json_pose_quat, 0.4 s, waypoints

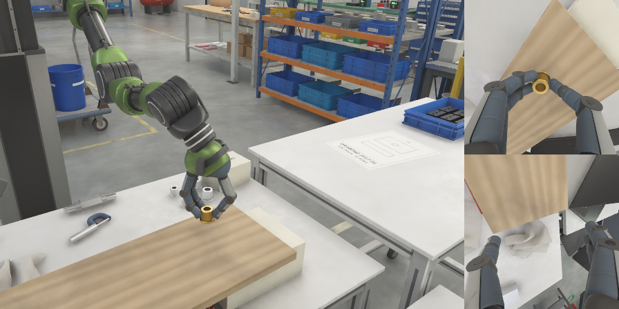R 831 -199 204, 46 1 -89, 89 -6 46, 126, tips 0 -75 146, 12 74 147, -12 74 147. L 803 218 153, 0 0 -100, 81 58 0, 18, tips 0 19 144, 12 -15 146, -12 -18 146. Camera 1396 -146 613, -73 52 -43, 57 82 2
{"right": {"position": [0.831, -0.199, 0.204], "rotation": [0.158, 0.706, 0.667, 0.175], "gripper": 0.126, "thumb": [0.000, -0.075, 0.146], "index": [0.012, 0.074, 0.147], "middle": [-0.012, 0.074, 0.147]}, "left": {"position": [0.803, 0.218, 0.153], "rotation": [0.002, -0.457, -0.890, 0.001], "gripper": 0.018, "thumb": [0.000, 0.019, 0.144], "index": [0.012, -0.015, 0.146], "middle": [-0.012, -0.018, 0.146]}}

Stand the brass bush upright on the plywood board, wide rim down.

{"right": {"position": [0.831, -0.199, 0.205]}, "left": {"position": [0.811, 0.212, 0.132], "rotation": [-0.004, -0.469, -0.883, 0.001], "gripper": 0.003, "thumb": [0.000, 0.004, 0.139], "index": [0.012, -0.006, 0.142], "middle": [-0.012, -0.004, 0.142]}}
